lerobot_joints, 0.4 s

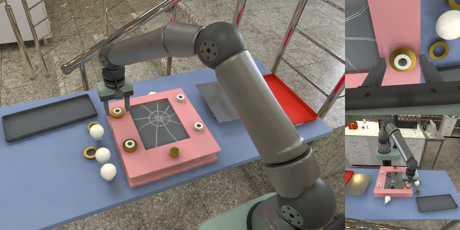R joints -16 49 16 76 -14 58 35, 608 264 947, 0 -1 -100, 2 100 -1, 59. Torso joints 560. Base. Camera -72 414 1626, 62 -34 -71, -41 -91 8
{"j1.pos": -15.7, "j2.pos": 48.6, "j3.pos": 15.5, "j4.pos": 76.0, "j5.pos": -14.1, "j6.pos": 57.5, "j7.pos": 35.3, "grip.pos": 54, "t1.pos": 559.9, "forward.pos": 0.0, "left.pos": 0.0, "turn_left.pos": 0.0}

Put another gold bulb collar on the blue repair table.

{"j1.pos": -15.9, "j2.pos": 49.1, "j3.pos": 15.3, "j4.pos": 76.2, "j5.pos": -14.2, "j6.pos": 56.6, "j7.pos": 35.4, "grip.pos": 54, "t1.pos": 559.9, "forward.pos": 0.0, "left.pos": -0.3, "turn_left.pos": 0.0}
